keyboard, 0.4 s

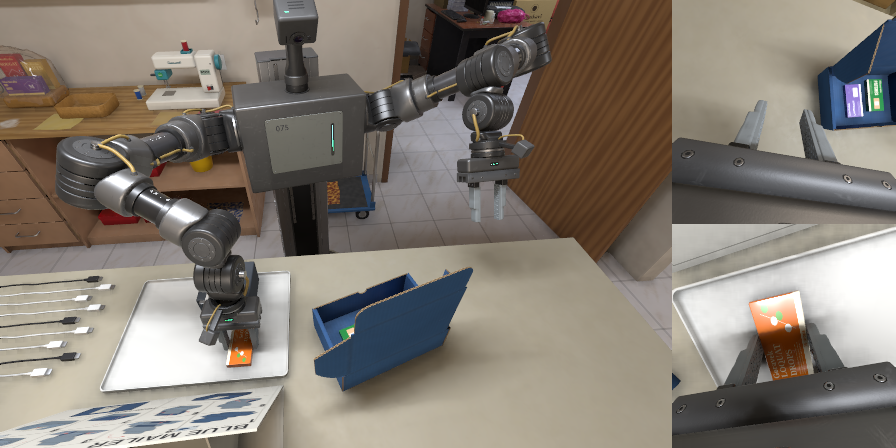R -216 683 355, 1 99 -14, -100 0 -7, 52. L 317 460 523, 8 85 -52, -99 0 -15, 41. Base. Camera 1544, -1 68 73, 100 1 0

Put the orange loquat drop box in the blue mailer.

R> d2 r32 s12 x4
